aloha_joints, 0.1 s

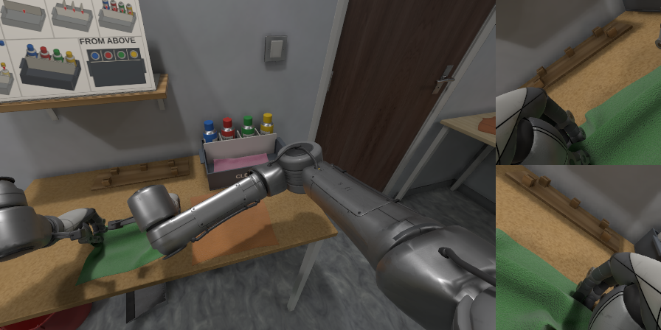R joints 76 19 -86 111 37 -93 111, 558 118 22, 0 3 -100, 100 -2 0, 50, tips 13 19 134, 25 84 135, 7 86 135, -11 86 131. L joints 80 83 -94 120 -130 46 -105, 551 303 31, 2 -5 -100, -100 2 -2, 0, tips 19 -50 131, 25 -63 135, 7 -58 135, -11 -54 132. Torso joints 605. Base. Head -15 38. Camera 139 -20 546, 76 -21 -62, -26 -97 0
[1.391, 1.449, -1.648, 2.091, -2.269, 0.795, -1.832, 0.00, 0.019, -0.050, 0.131, 0.025, -0.063, 0.135, 0.007, -0.058, 0.135, -0.011, -0.054, 0.132, 1.325, 0.337, -1.501, 1.932, 0.648, -1.622, 1.936, 0.48, 0.013, 0.019, 0.134, 0.025, 0.084, 0.135, 0.007, 0.086, 0.135, -0.011, 0.086, 0.131, 0.605, 0.000, 0.000, 0.000, -0.262, 0.663]

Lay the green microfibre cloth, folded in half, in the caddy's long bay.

[1.391, 1.449, -1.647, 2.091, -2.269, 0.795, -1.832, 0.00, 0.022, -0.077, 0.116, 0.022, -0.044, 0.127, 0.006, -0.046, 0.129, -0.011, -0.054, 0.132, 1.325, 0.337, -1.501, 1.933, 0.648, -1.622, 1.937, 0.44, 0.013, 0.022, 0.134, 0.025, 0.080, 0.135, 0.007, 0.082, 0.135, -0.011, 0.081, 0.132, 0.605, 0.000, 0.000, 0.000, -0.262, 0.663]
